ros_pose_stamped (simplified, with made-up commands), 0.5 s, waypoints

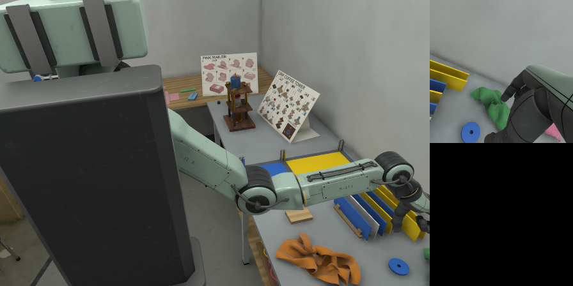R -28 -748 187, 0 0 -100, -29 -96 0, 46, tips 19 12 149, 19 101 150, 8 52 90, -13 48 80. Base. Camera -486 -126 885, 83 -12 -54, -18 -98 -7
pose: {position: {x: -0.0284, y: -0.7479, z: 0.1874}, orientation: {x: -0.989, y: 0.149, z: 0.000, w: 0.002}}
gripper: {position: 0.0460}
thumb: {thumb_x: 0.0190, thumb_y: 0.0117, thumb_z: 0.1488}
index: {index_x: 0.0194, index_y: 0.1014, index_z: 0.1504}
middle: {middle_x: 0.0082, middle_y: 0.0521, middle_z: 0.0897}
ring: {ring_x: -0.0135, ring_y: 0.0482, ring_z: 0.0795}
base: {forward: 0.0000, left: 0.0000, turn_left: 0.000}

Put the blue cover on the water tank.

pose: {position: {x: -0.0339, y: -0.7489, z: 0.0553}, orientation: {x: -0.989, y: 0.149, z: 0.000, w: -0.002}}
gripper: {position: 0.0462}
thumb: {thumb_x: 0.0192, thumb_y: 0.0114, thumb_z: 0.1488}
index: {index_x: 0.0195, index_y: 0.1009, index_z: 0.1504}
middle: {middle_x: 0.0081, middle_y: 0.0520, middle_z: 0.0892}
ring: {ring_x: -0.0135, ring_y: 0.0482, ring_z: 0.0788}
base: {forward: -0.0001, left: 0.0000, turn_left: 0.000}
